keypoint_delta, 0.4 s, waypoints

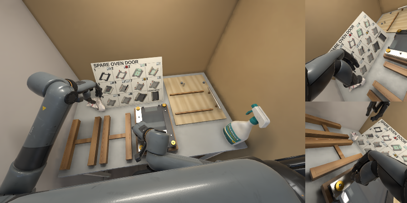R -67 603 200, -5 100 4, -61 -6 79, 5, tips 17 35 123, 24 55 125, 6 58 125, -14 42 57. L -281 462 343, 0 100 0, -30 0 -95, 25, tips 17 -26 123, 25 -68 124, 6 -68 124, -13 -41 67. Base. Camera 659, 0 82 57, 100 0 0

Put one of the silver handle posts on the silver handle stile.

R500500500504500495496499504t500497500i500503500m500503500r500500501 L500500500499500496501500505t499500500i500500500m500499500r500500500 B500500500
